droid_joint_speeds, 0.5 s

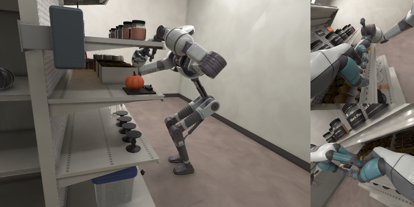R joints 98 32 -45 140 69 -64 96, 468 144 1111, -37 80 -46, 91 42 -1, 42, tips 61 38 149, 31 71 152, 6 130 155. L joints 141 83 -69 142 115 -55 4, 454 162 1137, 21 -25 -95, -45 84 -32, 43, tips 21 -15 154, 21 -101 155, 8 -55 92. Torso joints 298. Camera 682 1632 1217, -20 -94 -29, -98 19 7

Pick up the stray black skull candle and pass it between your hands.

[0.00, 0.00, 0.00, 0.00, 0.00, 0.00, 0.00, 0.65, 0.000, 0.000, 0.000, 0.000, 0.000, 0.000, 0.000, 0.000, 0.000, 0.02, -0.01, 0.03, -0.03, 0.04, -0.04, -0.01, 0.64, 0.000, 0.000, 0.000, 0.000, 0.000, 0.000, 0.000, 0.000, 0.002, 0.000]
